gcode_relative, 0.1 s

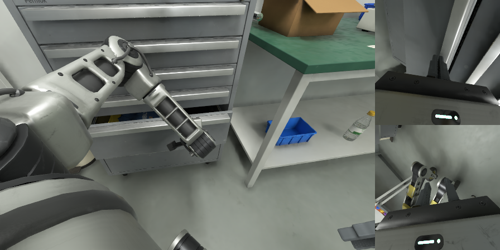R 391 -147 224, -34 47 -81, 36 -73 -57, 35. L 475 351 171, 56 66 -51, 33 38 86, 3. Base. Head 40 42. Camera 104 54 618, 57 48 -67, 64 -77 0

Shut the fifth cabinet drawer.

T2 G91 G1 X5.2 Y6.4 Z0.0 A0.0 B0.0 C0.0 S6.8
